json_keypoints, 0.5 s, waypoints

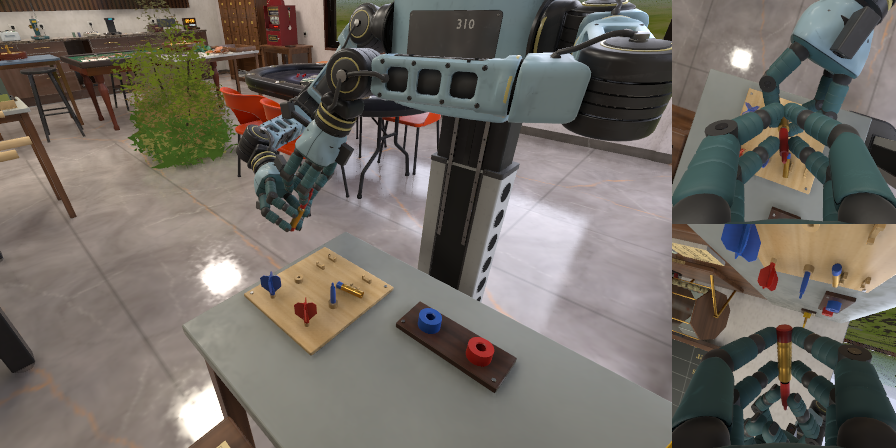R 488 -61 146, 25 90 -37, -94 15 -30, 8, tips 19 -11 131, 19 12 130, -19 13 130, -19 -11 130. L 479 -48 208, 20 -42 -89, -95 -30 -7, 0, tips 19 6 131, 19 -7 130, -19 -11 131, -19 11 131. Base. Camera 828 403 487, -59 -61 -53, -71 70 -2
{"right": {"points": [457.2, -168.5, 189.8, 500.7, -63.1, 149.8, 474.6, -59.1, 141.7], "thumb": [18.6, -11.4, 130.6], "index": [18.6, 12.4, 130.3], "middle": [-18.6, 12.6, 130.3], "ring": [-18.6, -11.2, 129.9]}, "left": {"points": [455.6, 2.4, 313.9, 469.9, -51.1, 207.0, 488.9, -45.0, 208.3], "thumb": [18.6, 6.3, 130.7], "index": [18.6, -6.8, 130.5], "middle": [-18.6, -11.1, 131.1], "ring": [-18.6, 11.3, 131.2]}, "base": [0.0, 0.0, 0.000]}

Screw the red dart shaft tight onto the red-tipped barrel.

{"right": {"points": [457.8, -168.7, 190.7, 497.2, -62.5, 149.7, 478.3, -59.7, 143.7], "thumb": [18.6, 3.7, 123.6], "index": [18.6, -11.5, 117.7], "middle": [-18.6, -10.6, 117.9], "ring": [-18.6, 11.1, 118.1]}, "left": {"points": [436.6, 8.0, 306.4, 454.6, -35.4, 195.6, 465.7, -49.7, 204.8], "thumb": [18.5, 5.0, 130.2], "index": [18.6, -3.7, 129.1], "middle": [-18.6, -5.4, 129.2], "ring": [-18.6, 5.4, 129.2]}, "base": [-0.2, 0.4, 0.000]}
